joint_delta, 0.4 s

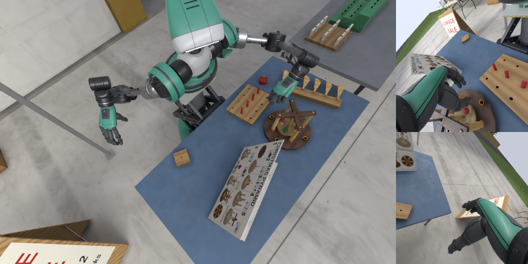R joints -52 30 130 137 -86 110 -155, 111 -508 1075, 0 0 -100, 67 -74 0, 96, tips 15 -12 123, 21 106 124, 4 106 125, -13 107 122, -28 104 102. L joints 80 47 -50 97 108 -93 -50, 487 140 963, -1 0 -100, 17 99 0, 31, tips 15 -23 124, 24 -69 126, 7 -69 125, -10 -41 66, -21 -39 60. Torso joints 179. Base. Camera 686 -471 1744, -41 24 -88, 70 70 -13

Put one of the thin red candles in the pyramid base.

R500501501500501500500500t500500500i500500500r500500500 L403604507714535551487489t500494499i500503499m500502499r500500500l500500498 B500500500
